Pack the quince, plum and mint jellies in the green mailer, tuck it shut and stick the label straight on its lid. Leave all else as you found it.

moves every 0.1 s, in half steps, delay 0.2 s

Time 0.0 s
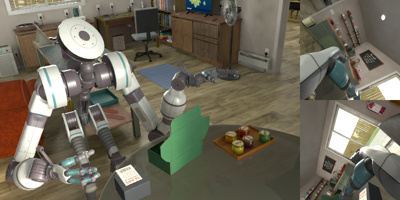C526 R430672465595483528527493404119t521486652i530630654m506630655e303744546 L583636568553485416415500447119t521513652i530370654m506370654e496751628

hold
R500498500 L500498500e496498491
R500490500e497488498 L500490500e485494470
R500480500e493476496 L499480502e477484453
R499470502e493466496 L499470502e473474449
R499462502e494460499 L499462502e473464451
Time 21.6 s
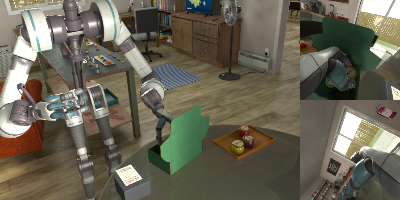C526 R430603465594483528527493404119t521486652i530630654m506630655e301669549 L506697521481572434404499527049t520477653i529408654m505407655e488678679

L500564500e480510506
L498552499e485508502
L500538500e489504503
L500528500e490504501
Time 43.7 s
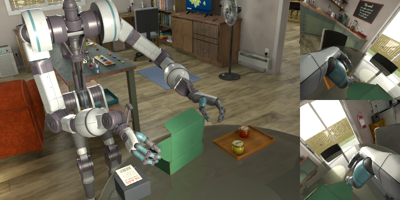C526 R493682487586550488487499401037t520531652i530589655m506589654e357689583 L563682551503550413400500496038t520469653i530411655m506411654e509652709

R520492514490466497500t502495501e425466376 L481492484496532491500t502505501
R519494507490460497500e430456372 L488492481496538491500
R517494506489458498500e441448376 L490494482497540489500t501502500
R517492506489458498500t501498501e452440378 L492492481497540489500
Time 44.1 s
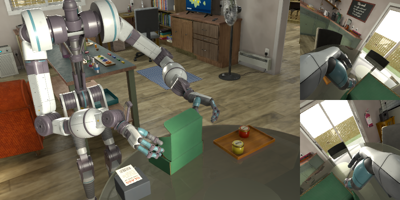C526 R497681493587549500504494400044t522524653i530589655m506589654e344684563 L556681549492549413401505512045t522476653i530411655m506411654e514645711

R519490507487458499500t501498501e460430376 L494492483497540489500t502501500
R517492506488460500500e466412363 L494492483498540487500
R519492504488460500500t502499500e475396359 L494492483498540487500t502501501
R517492503488460500500 L492492481498538487500t502500501
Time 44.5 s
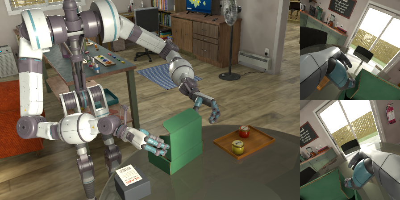C526 R500679496585550520531485406044t521525654i530589655m506589654e336671539 L554680545472549418409513539044t521475653i530411655m506411654e525633709

R516492505488462500500 L493492484500536488500
R513494506490466501500t502499500 L494494487502532489500
R513494506489468503500t502500500 L495494490502530489500t502500500
R512494507489470503500 L493496489502528489500
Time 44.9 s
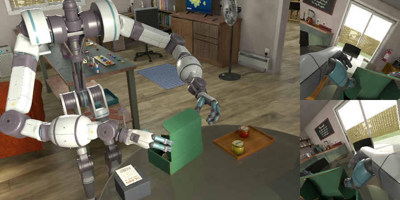C526 R503678497577552536554477419043t521525654i530589655m506589654e335649515 L552679542456552427423521561043t521474654i530411655m506411654e535622703

R512494507491472504500t501500500 L493494489502528489500
R510496506491472504500 L493494489502528489500
R510496506491470504500 L491494488502528489500
R509496508488470504500t501501500e576364455 L490496489502528489500t502500499
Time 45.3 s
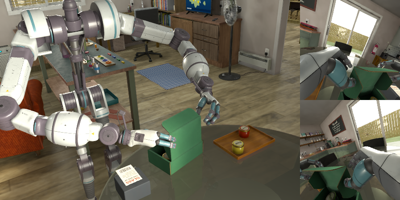C526 R505677499569556546567473431043t522526653i530589655m506589654e340630502 L550678541448556436437525573043t522474654i530411655m506411654e540616698

R508498514485470502500e567398475 L487496494499530486500
R502500524480470498500e549436488 L479498499497530482500t501499499
R490504536477478491500e505496499 L472504511489522479500t501499500
R477508542477490484500t501501500 L465508523483510478500
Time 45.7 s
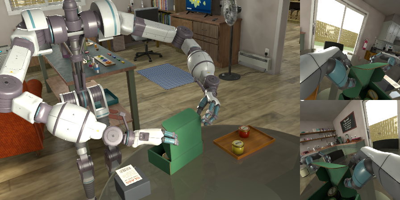C526 R507676500559561553580469448043t521526653i530589655m506589654e353604492 L548677539441561447455530584043t522474653i530411655m506411654e543612691

R469518544476498481500 L461516535477502477500
R466518538473502479500 L462516536475500476500
R469522535473502479500 L466524533478498475500
R470530534475500480500 L471530532479498476500t501499501
